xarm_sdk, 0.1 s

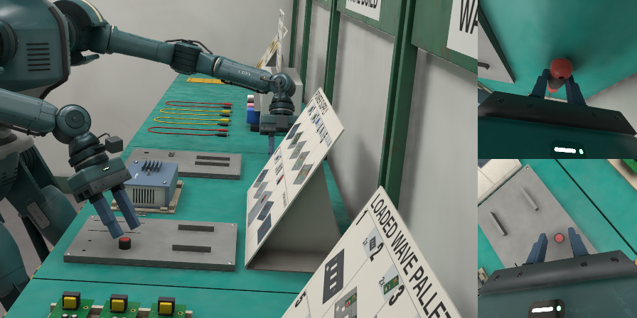R 525 -379 55, 57 -8 -82, -14 -99 0, 42. L 636 270 30, 15 -45 -88, 95 32 0, 33. Base. Camera 1060 -1383 508, -30 92 -27, 94 32 5
right.set_servo_cartesian([524.6, -379.1, 54.7, 179.9, -35.0, -7.8])
right.set_gripper_position(321)
left.set_servo_cartesian([636.2, 269.9, 29.8, 180.0, 28.1, 108.5])
left.set_gripper_position(253)
base.move(0.0, 0.0, 0.0)

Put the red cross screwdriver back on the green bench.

right.set_servo_cartesian([524.5, -379.1, 54.7, 179.9, -35.0, -7.7])
left.set_servo_cartesian([635.5, 268.1, 21.8, 180.2, 27.9, 108.0])
left.set_gripper_position(4)
base.move(0.0, 0.1, 0.0)
